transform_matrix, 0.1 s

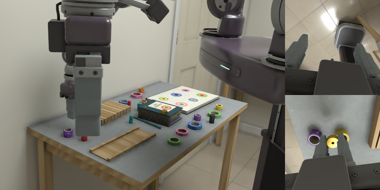R 516 -356 66, 0 1 -100, -60 -80 -1, 21. L 466 339 361, 0 0 -100, 0 -100 0, 94. Base. Camera 466 727 515, -17 -93 -32, -98 16 6
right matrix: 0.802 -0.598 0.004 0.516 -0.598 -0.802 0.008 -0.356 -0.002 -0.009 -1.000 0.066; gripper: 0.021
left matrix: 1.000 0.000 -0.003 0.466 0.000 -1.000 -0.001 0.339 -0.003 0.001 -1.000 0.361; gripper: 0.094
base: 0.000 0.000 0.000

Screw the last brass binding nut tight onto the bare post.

right matrix: 0.935 -0.354 0.001 0.477 -0.354 -0.935 0.009 -0.373 -0.002 -0.008 -1.000 0.083; gripper: 0.000
